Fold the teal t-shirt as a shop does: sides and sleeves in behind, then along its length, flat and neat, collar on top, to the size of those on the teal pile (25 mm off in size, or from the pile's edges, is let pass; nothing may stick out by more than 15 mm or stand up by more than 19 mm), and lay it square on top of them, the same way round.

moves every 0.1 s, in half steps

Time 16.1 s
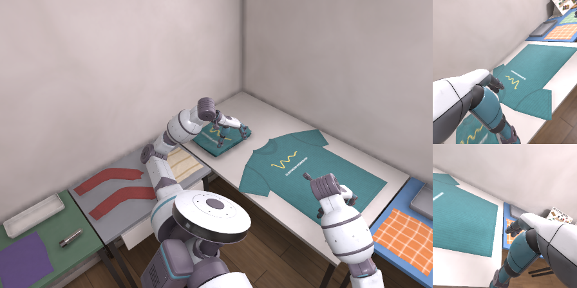C542 R608758431499600500591501542119t521487652i530630654m506630655e611765327 L506746531499600500409499458119t521514652i530370654m506370654e401769533

hold
R500494500 L500494500
R500482500e498482500 L498482500e504488501
R498466500e494466499 L498468500e504476501
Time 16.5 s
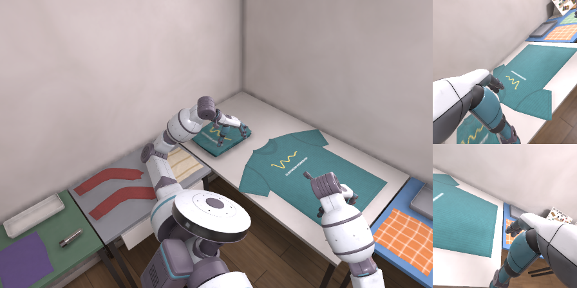C542 R608757431499600500591501542119t521487652i530630654m506630655e611764327 L506745531499600500409499458119t521514652i530370654m506370654e401768534

R498452500e492456498 L498454500e502462500
R498444500500500498500e493454502 L499446498e502450500
R500442500e493452504 L500440500e501444502
R500450500e493456502 L500448500500500498500e500450500
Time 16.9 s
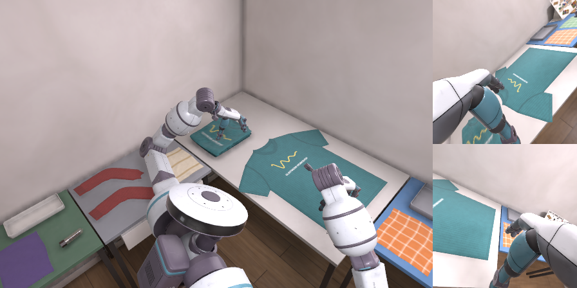C542 R608744431500600500591500542119t521487652i530630654m506630655e609754328 L506732531500600500409500458119t521514652i530370654m506370654e402758534

R500454500e494458500 L500456500e498456500
R500458500e494462500 L500460500500500500500e498460500
R500456500e494460500 L500454502e500454500
R502456500e494460500 L500454500e500454500
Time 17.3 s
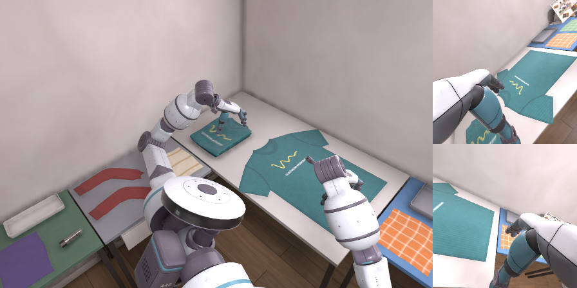C542 R608734431500600500591500542119t521487652i530630654m506630655e608745328 L506723531500600500409500458119t521514652i530370654m506370654e401748534

R502456500e494460500 L502458500e500456500
R500464500e494466499 L502464500e500464498
R500478500500500502500e493472494 L502474500e502474499
Re495486497 Le502490499
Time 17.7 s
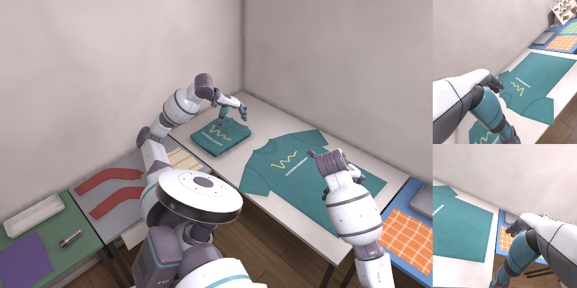C542 R608728431499600500591501542119t521487652i530630654m506630655e606737328 L506716531500600500409500458119t521514652i530370654m506370654e402740534

hold
hold
hold
hold
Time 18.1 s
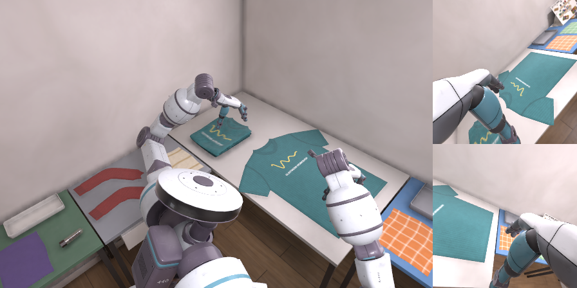C542 R608728431499600500591501542119t521487652i530630654m506630655e606737327 L506716531500600500409500458119t521514652i530370654m506370654e402740533

R500498500
L500500500 B506502505
B517506513
L503502505500500502500 B530511523
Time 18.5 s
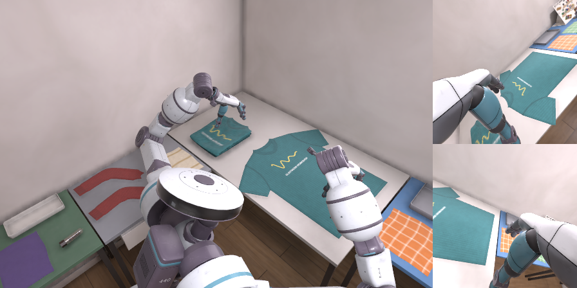C542 R608727434499600500590500543119t521487652i530630654m506630655e609737332 L505715533500600500410501456119t521514652i530370654m506370654e401740535

B542515532
L507508512 B552519540
B558521545
B560523547
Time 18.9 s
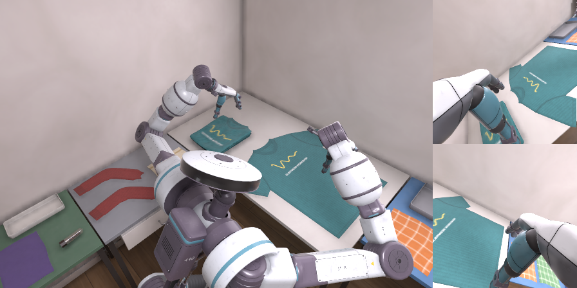C542 R617728473499600500584501554119t521486652i530630654m506630655e627737365 L501716559499600500416499445119t521514652i530370654m506370654e398740544

B559523547
B556521544
B550518539
B540515531
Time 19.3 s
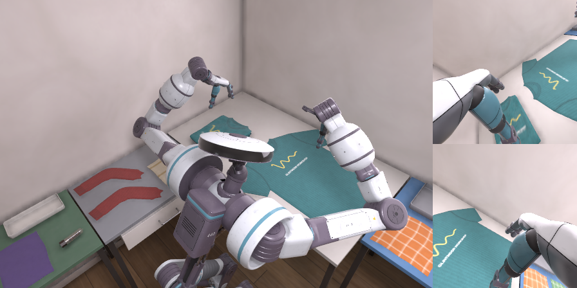C542 R619728508499600499577501563119t521486652i530630654m506630655e643737407 L495717580500600499423499436119t521514652i530370654m506370654e393740555

B528510522
B515505512
hold
hold
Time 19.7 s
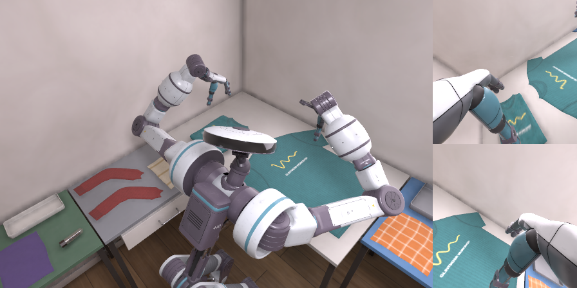C542 R618728521499600499575501567119t521486652i530630654m506630655e647737422 L491717587499600499426499433119t521514652i530370654m506370654e391740558

hold
hold
hold
hold
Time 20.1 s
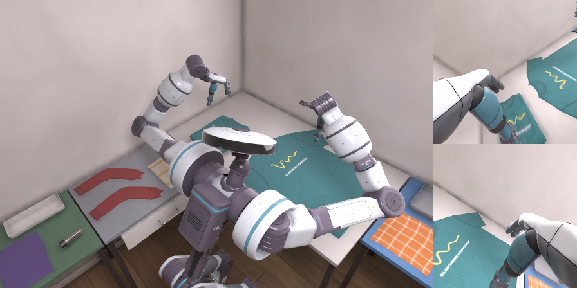C542 R618728520499600499575501567119t521486652i530630654m506630655e646737421 L491716587499600499426499433119t521514652i530370654m506370654e391740558

hold
hold
R501504494t500501501i500499501m500498500e505494489 L503504497t500499500i500501500m500502500
R504510493t500505501i500495501m500495500e507488479 L507512498t500495501i500505501m500505500
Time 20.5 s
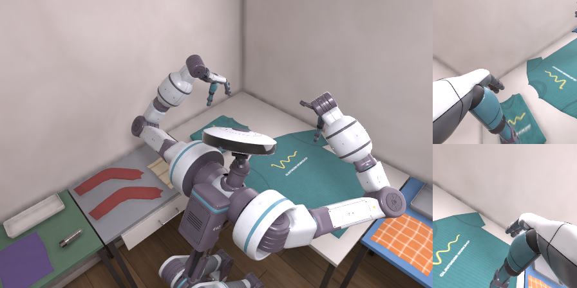C542 R618729520499600499575501567119t521487652i530628654m506629654e647737420 L492717586499600500426499433119t521513652i530372654m506371654e391740558

R508518485t500508501i500492501m500492500e514484460 L513522497t500492501i500508501m500508500
R508524477t500510501i500492500m500490500e517480447 L518528494t500490501i500509501m500510500
R512534468t500511501i500495499m500489500e518482434 L525538490t500490500i500510500m500511500
R514538462i500497498m500489500e516482428 L530544489t500490500i500510500m500511500
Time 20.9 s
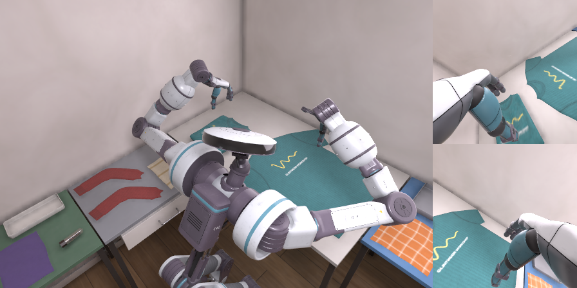C542 R620734515500600499575501567095t521501656i530616655m506616654e650733410 L496724585499600500426499433095t522500653i530385655m506384654e391743558

R517546457i500496499m500490500e514478417 L534552488t500490500i500510500m500510500
R518550453t500502498i500493499m500490500e515476407 L538560487t500490500i500510500m500510500
R521556448t500505499i500491500m500489500e508494409 L541566483t500489500i500510500m500511500
R522560444t500508500i500490500m500495500e503520412 L544572482t499500500i500499500m500501500
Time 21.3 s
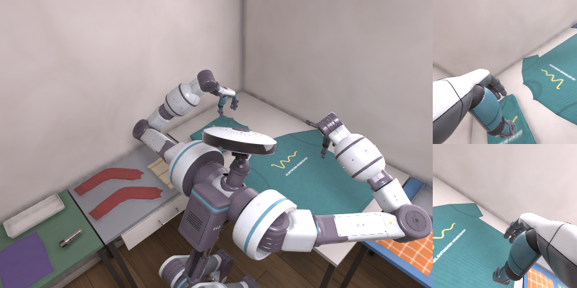C542 R624745504500600499575501567079t521506653i530607655m506603654e653729392 L504737582499600499426499433070t522487653i530397655m506397654e391746557

R523564440t500510500i500490500m500495500e497532413 L548574483t500493500i500503500m500502500
R524570438t500511500i500496500m500496500e494534408 L550578481t499500500i500501500m500502500
R524570436t500503500i500496500e491528405 L550580481t500496500i500504500m500505500
R524572436t500503500 L550582481t500497500i500504500m500504500
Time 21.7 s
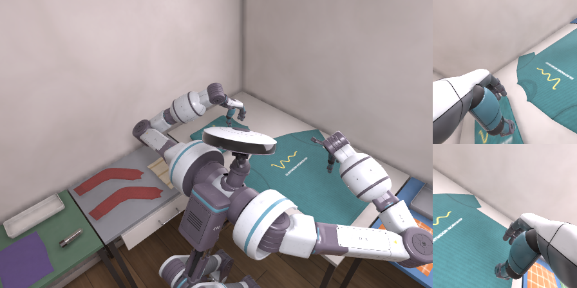C542 R629760491500600500575501567064t521515653i530599655m506599655e651736373 L514754578499600499426499433066t521485653i530399655m506400655e391747557

R524570436t500501500 L552582482t501491499i500506499
R525570434t500507500i500496500m500497500 L552582482t501500500i500501500e506480510
R525570434t500502500i501500500m499500500 L550580481t500499500i500501500m500501500e513484514
R524568438i500501500m500501500 L550578481t500502500e525512516
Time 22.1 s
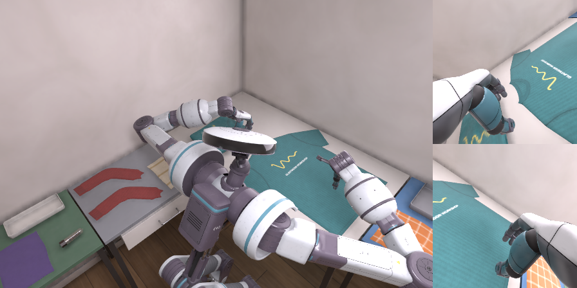C542 R634775478500600499575500567058t521519653i530597655m505597655e647740353 L524771574499600499426499433060t522482653i530402655m506401655e392742559

R523566442 L549576483
R520564443 L549574485
R520558445 L545570486502500499500
R519554449502500500500 L539564485
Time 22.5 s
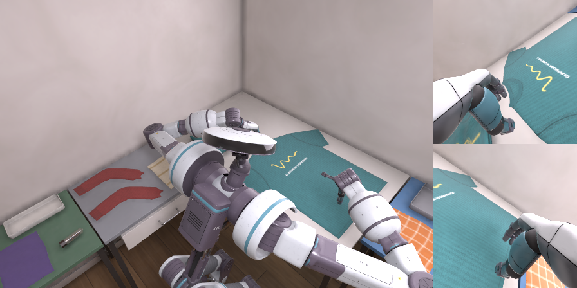C542 R638788466500600499575501567060t521518653i530598655m506599655e641741337 L534786571500600500426500433060t522482653i530402655m506402655e401756561

R515548454 L534556486
R514544458 L532550487i500499500
R513536466 L527542490
R511530474 L520536493
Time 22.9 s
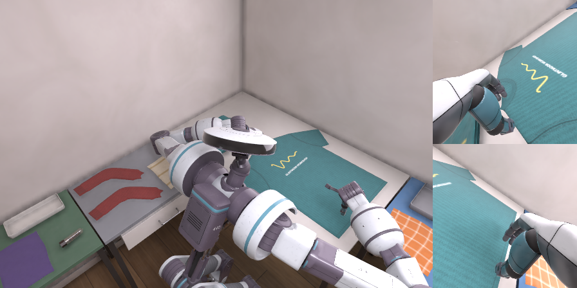C542 R641796458500600500575500567060t521518653i530598655m506599655e635739326 L541796568500600500426500433060t522482653i530402655m506402655e409768560

R506520483 L514524495
R505514489 L509516496
R501506494
R500502498
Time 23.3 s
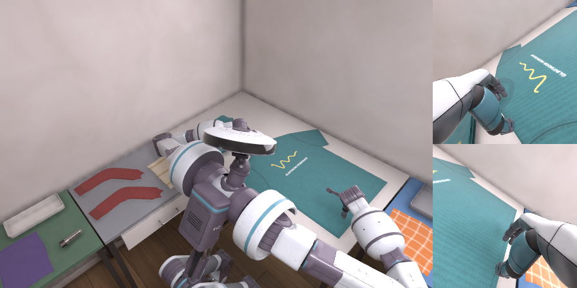C542 R642799456500600500575500567060t521518653i530598655m506599655e634738323 L542798567500600500426500433060t522482653i530402655m506402655e411772559

hold
hold
R500504500 L500504500
R500510500 L500510500
R500516500 L500518500
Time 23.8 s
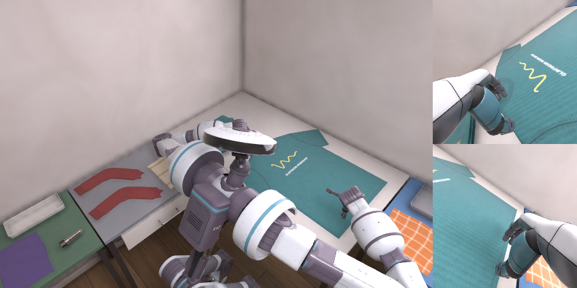C542 R642800456500600500575500567060t521518653i530598655m506599655e634739323 L542800568500600500426500433060t522482653i530402655m506402655e410772559

R500522500 L500524500
R500528500 L500528498
R500532500 L500530498
R500534498 L500532498
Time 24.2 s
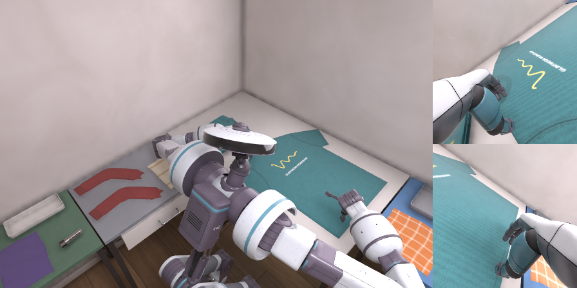C542 R642806456500600500575500567060t521518653i530598655m506599655e634740323 L542806567500600500426500433060t522482653i530402655m506402655e410774558

R500534498 L500532500
R498530500 L500530500
R498526500 L500528500
R500520498 L500520500
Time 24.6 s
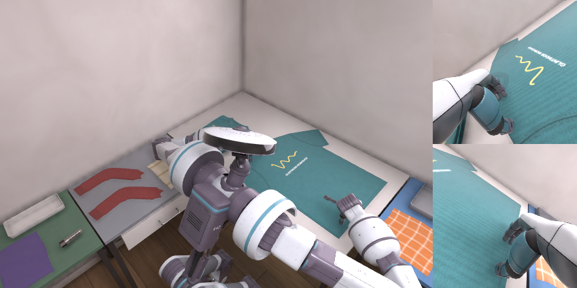C542 R642812456500600500575500567060t521518653i530598655m506599655e633743323 L542812567500600500426500433060t522482653i530402655m506402655e409776556

R500512498 L500512500
R500504500 L500506498
R500502500
hold
hold
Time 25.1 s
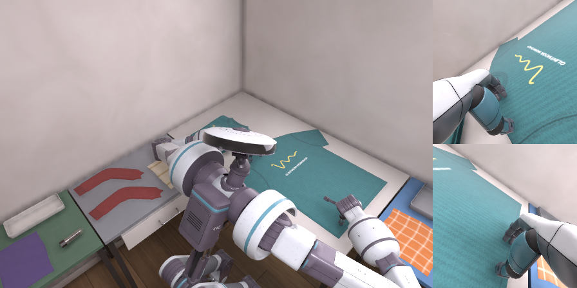C542 R642813455500600500575500566060t521518653i530598655m506599655e633743323 L542813567500600500426500433060t522482653i530402655m506402655e408777555

R500506500 L500506500
R500510500 L500510500
R500508500 L500508500
hold
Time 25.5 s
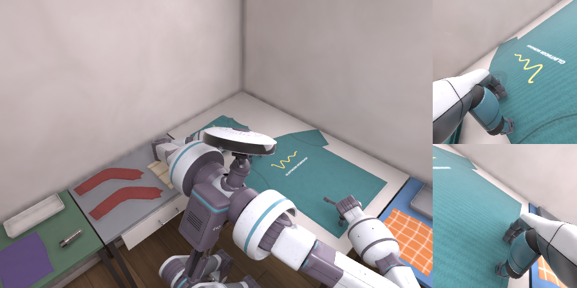C542 R642814455500600500575500566060t521518653i530598655m506598654e633744323 L542814567500600500426500433060t522482653i530402655m506402655e408777555

R500504500500498500500
hold
hold
R500506500 L500504500
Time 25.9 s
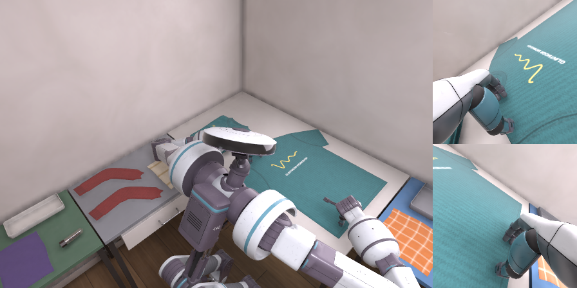C542 R642814455500600500574500567060t521518653i529598655m506598654e633744323 L542814567500600500426500433060t522482653i530402655m506402655e408777555

R500508500i501500500 L502508500
hold
hold
L500502500
hold
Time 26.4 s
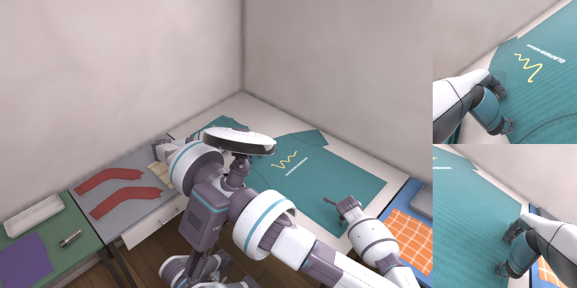C542 R642814456500600500574500567060t522518653i530598655m506598654e633744323 L542815567500600500426500433060t522482653i530402655m506402654e408777555

hold
L502506500i500501500
L502508500t499500501
L500508500
Li501500500
hold
Rt499500499
Rt500502500i500498500m500498500 Lt500498500i500502500m500502500
Rt500505500i500495500m500495500 Lt500495500i500505500m500505500
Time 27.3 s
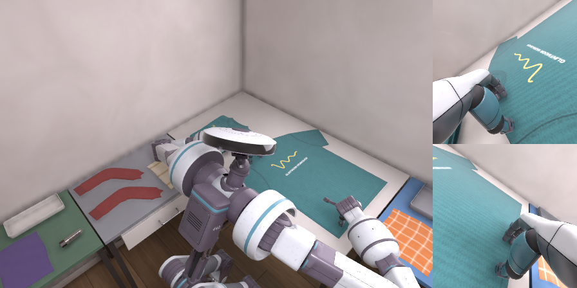C542 R642814455500600501574499567060t521518653i530598655m506598654e633744323 L542815567500600500426500433059t521482654i530402655m506402654e408778555

L501506502
Rt500505500i500495500m500495500 Li500505500m500505500
Rt500504500i500495500m500495500 Lt500495499i500505500m500505500
Rt500504500i500495500m500495500 Lt500495499i500505500m500505500
